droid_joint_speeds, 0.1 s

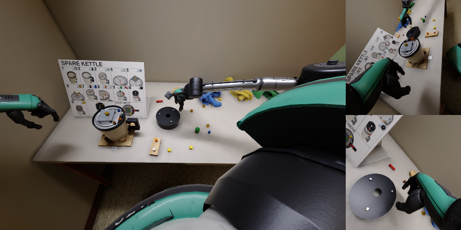R joints 59 78 -81 118 35 -55 73, 457 -323 89, 1 0 -100, 97 -22 1, 26, tips 15 18 125, 15 75 126, 7 44 74, -10 40 66, -21 39 59. L joints 68 46 -58 76 101 -77 -58, 545 202 198, 1 0 -100, -16 99 0, 22, tips 15 -21 124, 15 -73 125, 6 -43 74, -10 -40 66, -21 -39 60. Torso joints 317. Base. Head -32 48. Camera 91 -42 568, 52 -35 -77, -53 -85 3

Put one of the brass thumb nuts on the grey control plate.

[-0.16, 0.32, -0.03, -0.23, 0.10, 0.56, -0.23, 0.73, 0.000, 0.000, 0.000, 0.000, 0.000, 0.000, 0.000, 0.000, 0.000, 0.000, 0.000, 0.000, 0.000, 0.000, 0.000, 0.00, 0.00, 0.00, 0.00, 0.00, 0.00, 0.00, 0.77, 0.000, 0.000, 0.000, 0.000, 0.000, 0.000, 0.000, 0.000, 0.000, 0.000, 0.000, 0.000, 0.000, 0.000, 0.000, 0.000, 0.000, 0.000, 0.00, 0.00, 0.00]
